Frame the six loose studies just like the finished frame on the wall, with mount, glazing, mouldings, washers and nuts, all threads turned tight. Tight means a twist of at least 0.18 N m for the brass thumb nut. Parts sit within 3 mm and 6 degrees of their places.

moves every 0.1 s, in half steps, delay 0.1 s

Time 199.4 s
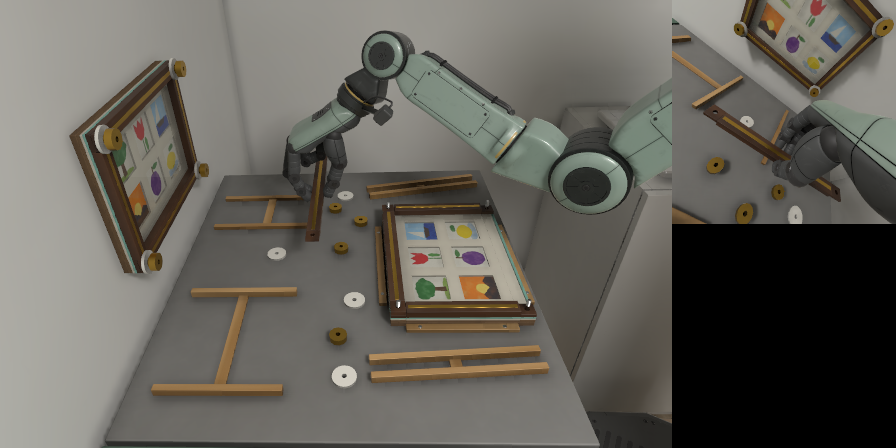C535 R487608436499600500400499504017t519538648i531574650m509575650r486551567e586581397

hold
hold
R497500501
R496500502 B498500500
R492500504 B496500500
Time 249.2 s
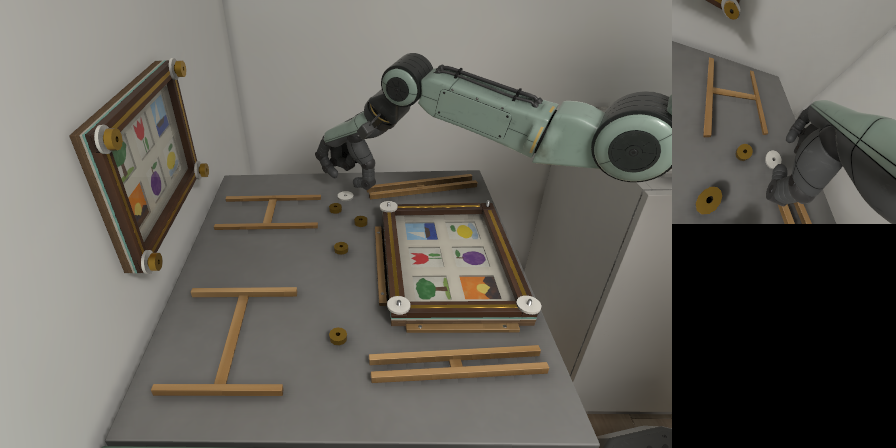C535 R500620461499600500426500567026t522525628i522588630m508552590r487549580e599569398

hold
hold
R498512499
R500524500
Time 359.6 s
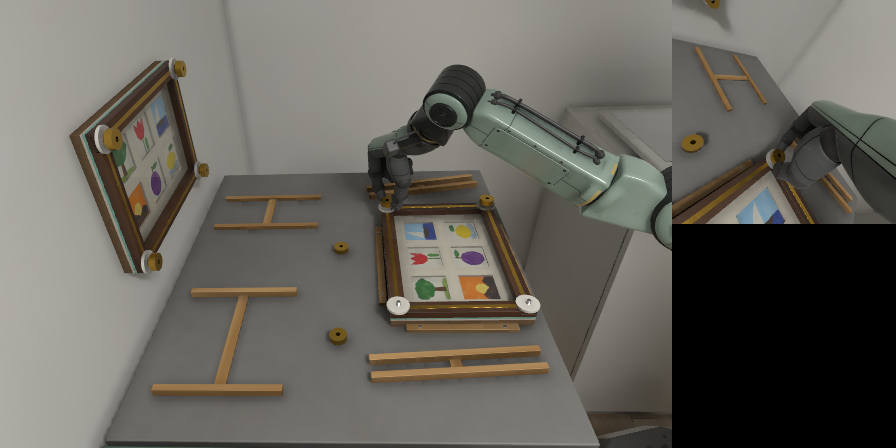C535 R520615438499600502453498588008t516536648i525573650m508554584r486550575e613586379

Rt502496500i498503500
Rt502495500i499505500
Rt498496500i502503500
Rt490500500i509500500
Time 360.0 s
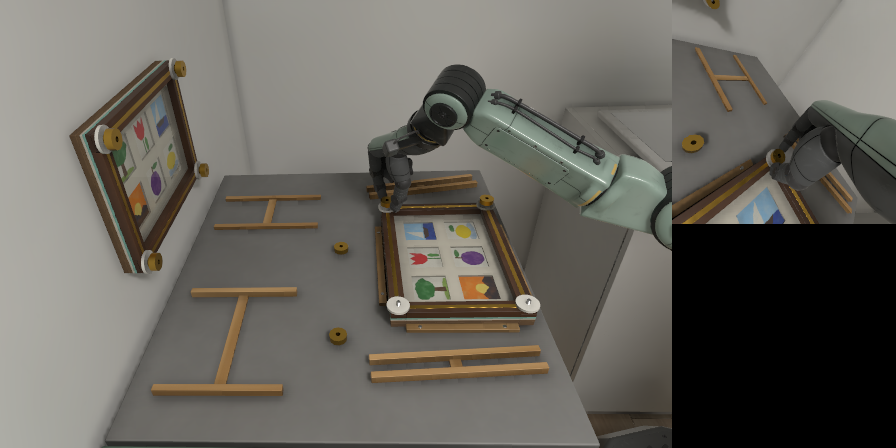C535 R520615438499600502453498588014t521532648i521576650m508554584r486550575e613586379

Rt484505500i515495500
Rt485509500i515492500
Rt492509499i508492499
Rt501509499i500491498
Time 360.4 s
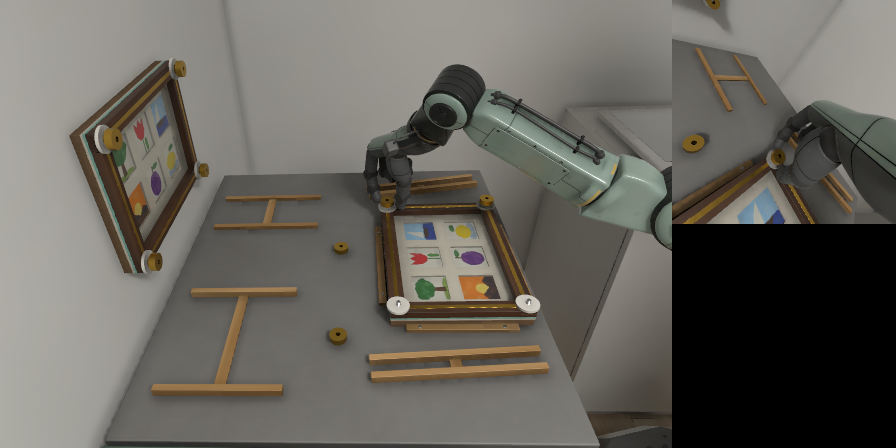C535 R519615438499600502453498588009t506535649i536573650m508554584r486550575e612586379

Rt507510499i494489497
Rt509510499i493488497
Rt509505500i494491498
Ri494492497
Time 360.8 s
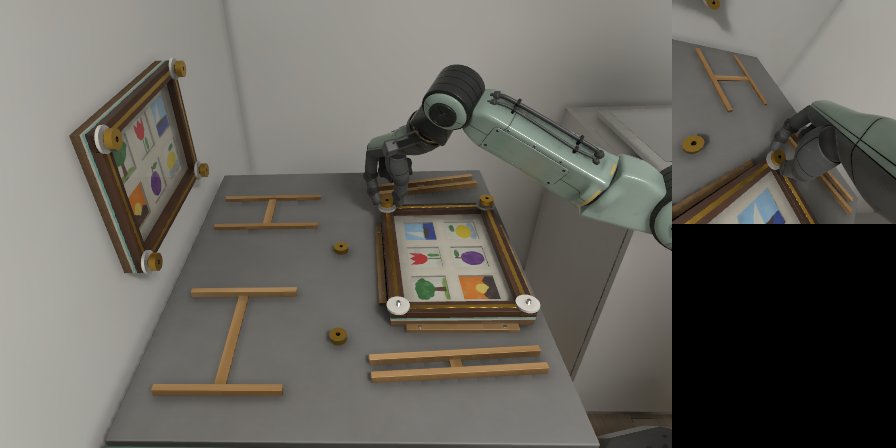C535 R519615438499600502453497588000t506543648i537568650m508554584r486550575e612586379

Rt510504499i493492496
R501502498t510505498i492492496
Rt511506497i492491495
Rt511507497i493490496
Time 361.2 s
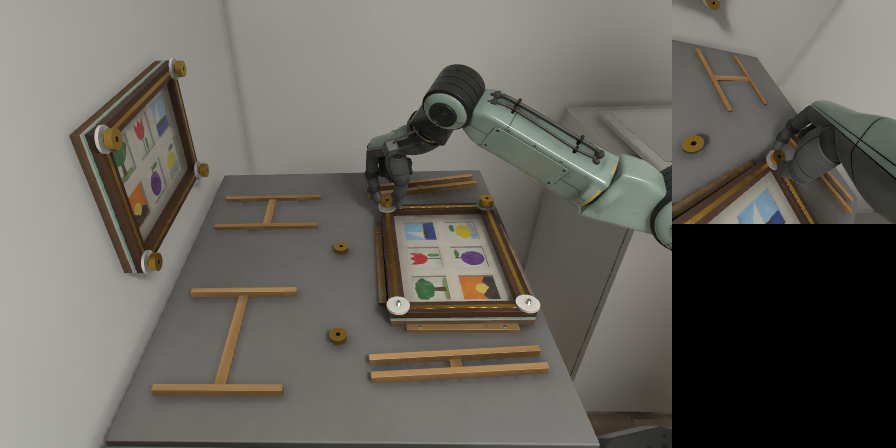C535 R519615438499600502453497588004t511539649i532571651m508554584r486550575e612586379

Rt510509497i494489496
Rt509510497
Rt507511497i499489497
Rt502497500i499502500
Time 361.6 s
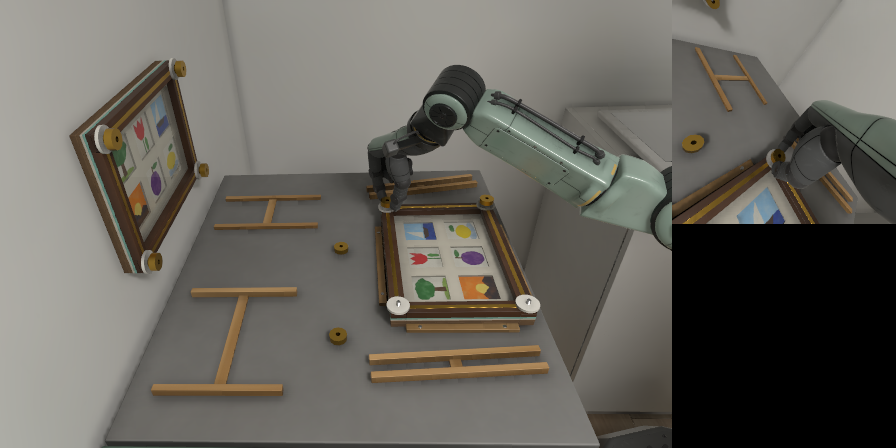C535 R520615438499600502453498588009t520536648i522573650m508554584r486550575e613586379

Rt501494500i499504500
Rt499495500i500504500
Rt493498500i506502500
Rt486503500i513498500
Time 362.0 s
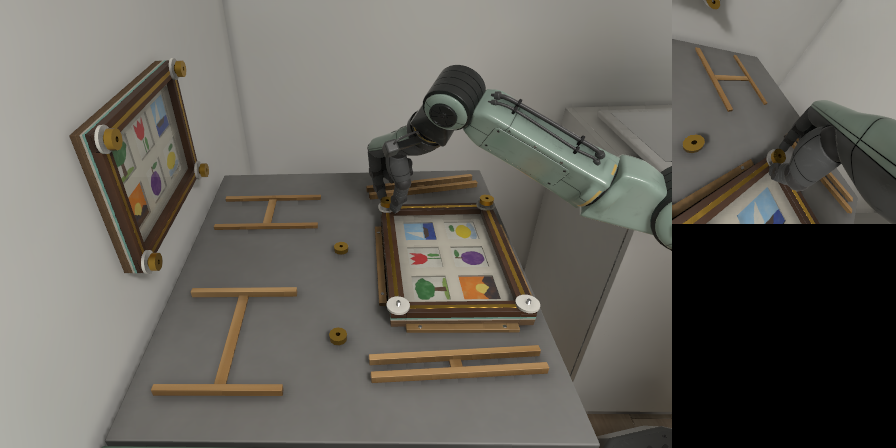C535 R519615438499600502453498588015t521531648i521577650m508554584r486550575e613586379

Rt484507500i516493500
Rt488509499i511491499
Rt497509500i503491499
Rt505510500i495490498
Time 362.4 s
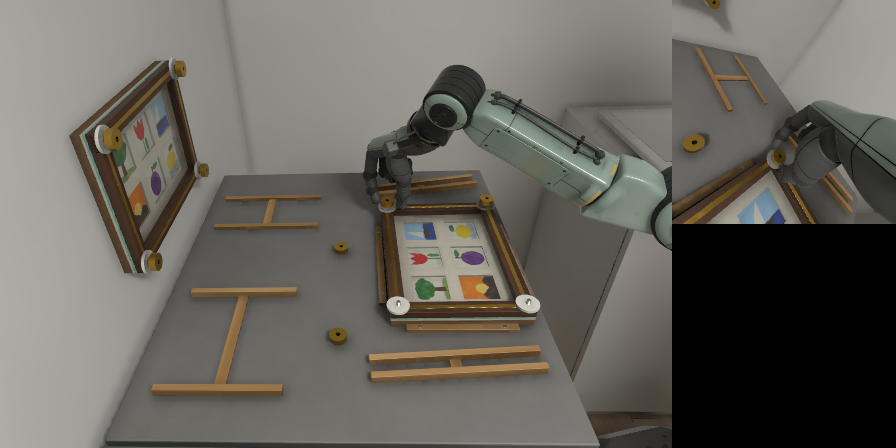C535 R519615438499600502453498588007t504537648i538571650m508554584r486550575e613586379

Rt509511499i493489497
Rt509505499i494491497
Rt509504499i495492497
Rt509504499i494492497
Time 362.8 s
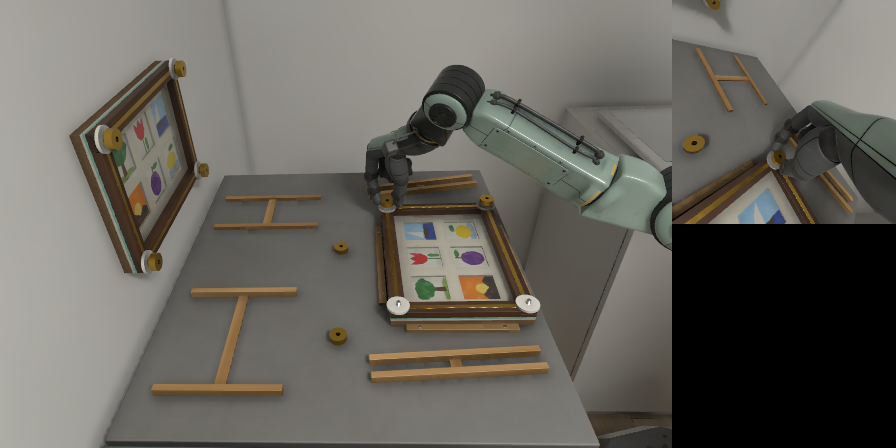C535 R519615438499600502453497588000t507543648i536567650m508554584r486550575e612586379

Rt510505498i493493496
Rt511506498i493492496
Rt512507498i493492496
Rt512508497i494491496
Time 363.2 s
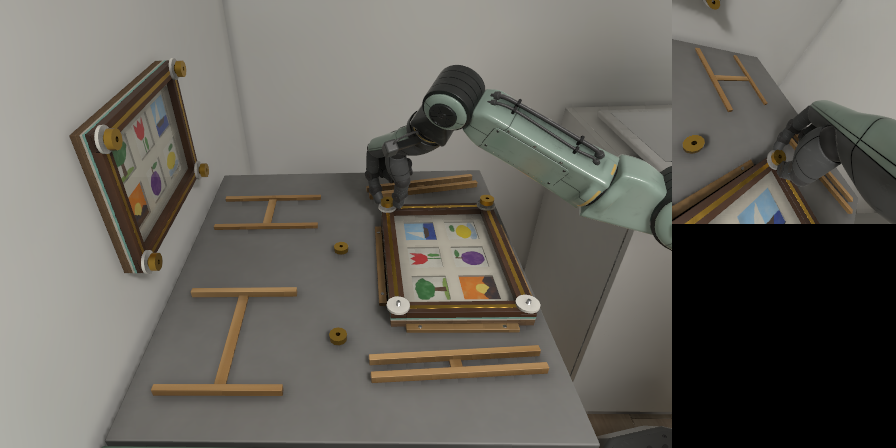C535 R519615438499600502453497588004t510539648i531571650m508554584r486550575e613586379

Rt512510497i495490496
hold
Rt504499500i498501500
Rt502496500i499504500
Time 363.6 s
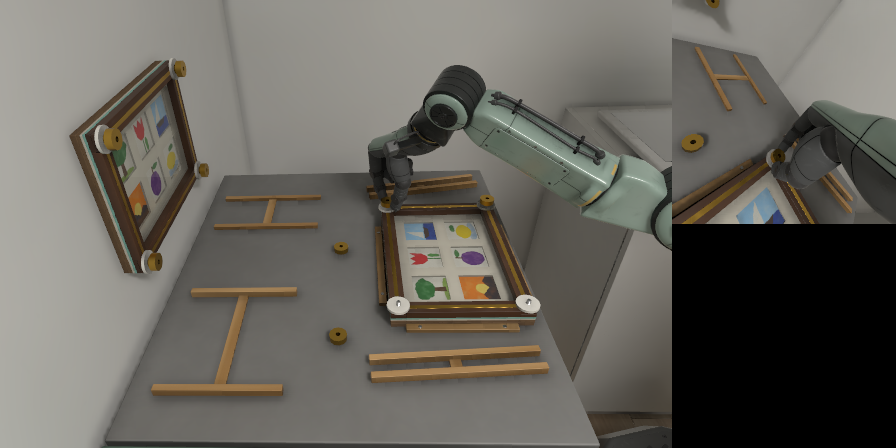C535 R520615438499600502454498589009t520536648i522573650m508554584r486550575e613586379

Rt501495500i499504500
Rt497497500i504502500
Rt489500500i511499500
Rt484505500i515495500
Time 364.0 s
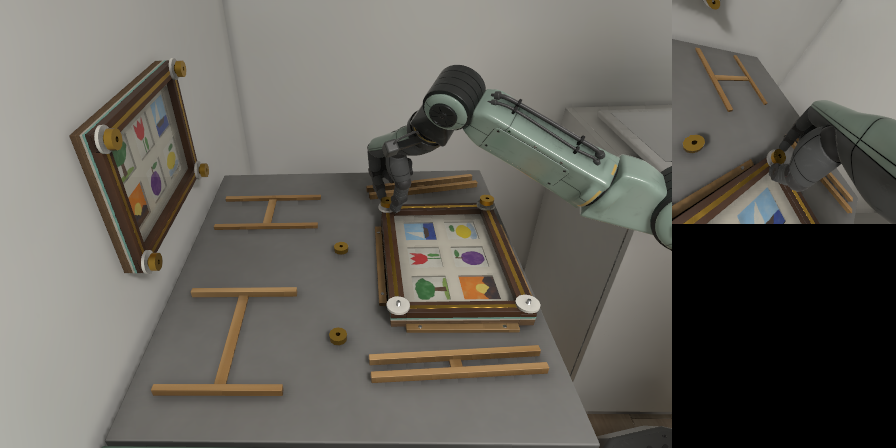C535 R519615438499600502453497588015t521531648i521577650m508554584r486550575e613586379

Rt485509500i513492500
Rt493509499i506492499
Rt502510499i498490498
Rt508511499i493489497
